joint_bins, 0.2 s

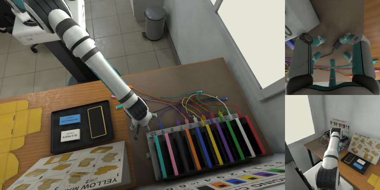R joints -35 69 57 8 54 -165, 617 428 843, -4 10 -99, -96 -27 2, 73, tips 0 -44 146, 42 -13 145, 26 37 147, -26 36 147, -42 -14 147. Torso joints 734. Base. Camera 796 407 1599, -38 6 -92, 19 98 -2

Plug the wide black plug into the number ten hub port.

128 128 127 127 129 129 111 128 131 128 127 128 128 126 125 127 129 126 128 131 129 128 128 128 128 128
